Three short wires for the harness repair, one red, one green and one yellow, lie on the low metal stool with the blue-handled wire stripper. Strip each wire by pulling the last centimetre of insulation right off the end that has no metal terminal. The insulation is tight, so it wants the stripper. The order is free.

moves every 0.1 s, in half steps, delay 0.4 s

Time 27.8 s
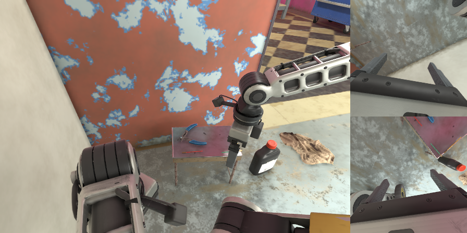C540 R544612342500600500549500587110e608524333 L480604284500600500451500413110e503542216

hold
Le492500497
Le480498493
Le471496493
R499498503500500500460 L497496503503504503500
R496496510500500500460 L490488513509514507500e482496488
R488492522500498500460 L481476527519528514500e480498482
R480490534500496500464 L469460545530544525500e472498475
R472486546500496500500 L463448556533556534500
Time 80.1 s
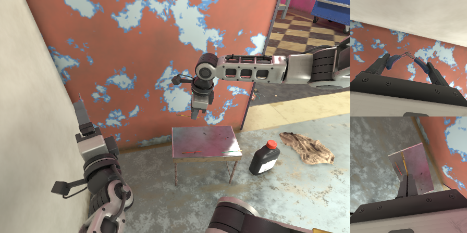C540 R511611383487598516525487596002e585554350 L444575339451480585510402483096e475561224

R415442477492588527500
R415442477490586528500
R415444477488586529500
R415442477488586529500
R415442477489584531500
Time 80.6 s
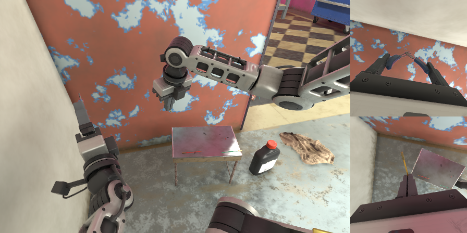C540 R488595377481596522588506547002e562562342 L444575339451480585510402483096e475561224

R415442477487584531500
R415444477485582532500
R418446475487578531500
R429460475490562528500
R441474477493544520500
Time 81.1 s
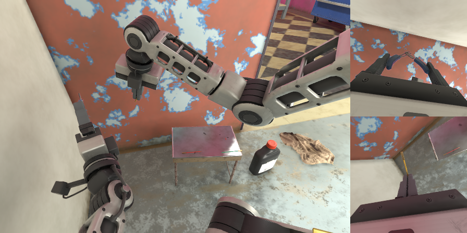C540 R467581371477593528593530477002e541561333 L444575339451480585510402483096e475561224

R455490480496524510500
R467502479498510505500
R478508483
R485504491
hold
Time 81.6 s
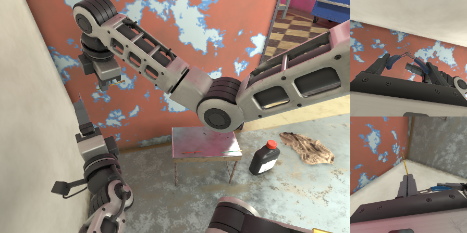C540 R446569365473590534550543425002e520552321 L444575339451480585510402483096e475561224

R499500498
hold
hold
hold
R499500498
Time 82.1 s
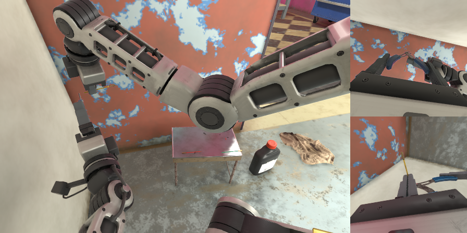C540 R442570362473590534547544423002e518551320 L444575339451480585510402483096e475561224

R496502495
R492502492
R492500492
R492500492
R491500493
R491500493
R491500493
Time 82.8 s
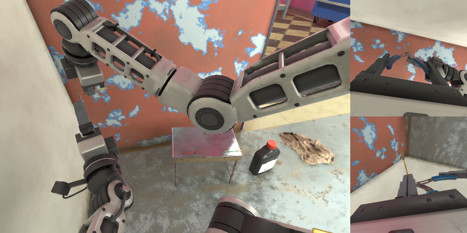C540 R441570360472590534547544424002e518551319 L444575339451480585510402483096e475561224

R491500495
R494500496
R497498497
hold
hold
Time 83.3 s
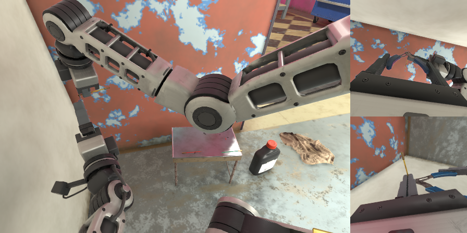C540 R438570359473590534547544424002e516549318 L444575339451480585510402483096e475561224

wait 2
L500500500500500500494
R499498503
L500500500500500500493
R497498503
R499500503 L500500500500500500493
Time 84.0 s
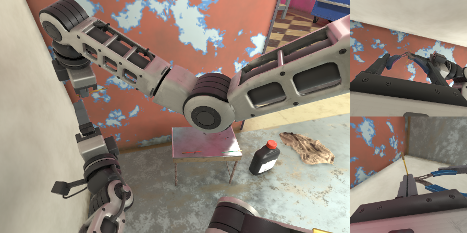C540 R438570358472590534547544424002e516549318 L444575339451480585510402483092e475561224

R499500503
hold
R499500503 L500498500502500499494
hold
hold
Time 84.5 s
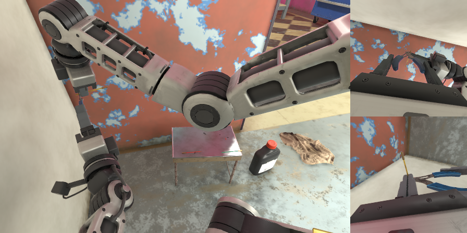C540 R438570359472590534547544424002e516548318 L444575339451481585510402483077e475561224

hold
L500500500500500500490
L500500500501500502490
L500500500501500502490
L500498500500500500490
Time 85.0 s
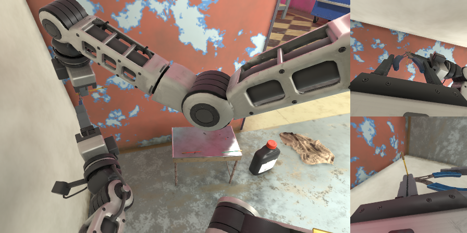C540 R437570359472590534547544423002e515548318 L444575339451480585510402483074e476561225

L500498500500500500490
hold
hold
R499500503502480495500
R500500504503460492500
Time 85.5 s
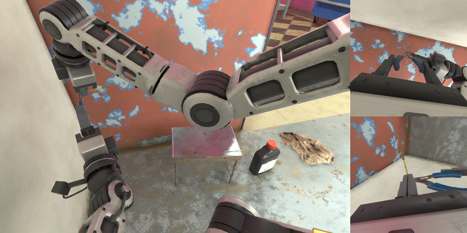C540 R437570359472590534547544424002e515548319 L444575339451480585510402483072e475561225

R499500507504446490500
R498500510506440489500
R495498513506438489500e511488537
R493496516507440491500
R492496518507448491500
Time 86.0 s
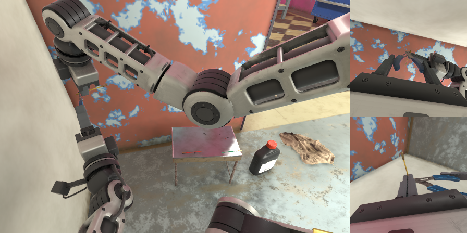C540 R437570360469590530563543435002e517548322 L444575339452480585510402483072e475561225

R494496522506458493500
R494494526505468496500 L501500493
R494494528506478498500
R493492531506490500500
R494492533507496501500
